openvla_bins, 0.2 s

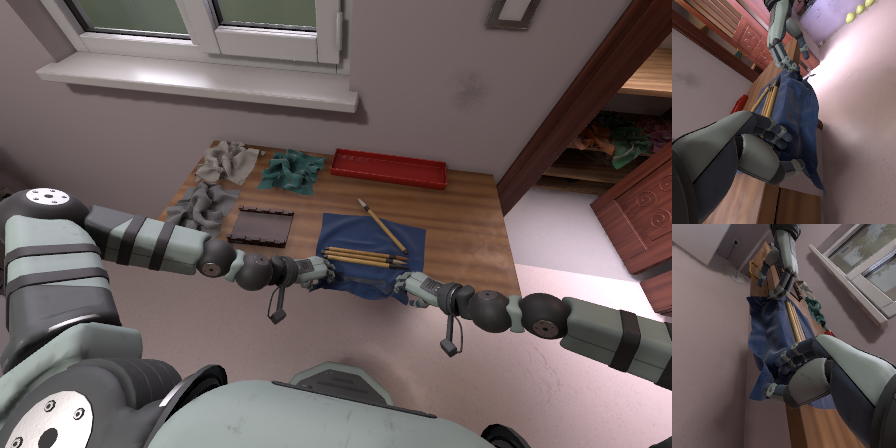R 170 175 620, -13 47 88, -69 -67 25, 27, tips 12 20 104, 18 60 106, 3 58 105, -10 55 102. L -39 146 645, 15 50 85, -89 44 -10, 28, tips 13 -20 104, 18 -61 105, 3 -59 105, -10 -54 101. Base. Head 10 55. Camera 1410, 0 -57 -82

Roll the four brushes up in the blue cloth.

128 128 128 128 128 128 91 128 129 128 128 127 128 128 128 128 128 130 128 128 128 128 128 128 128 90 128 127 128 128 128 128 128 128 128 128 124 128 128 128 128 128 128
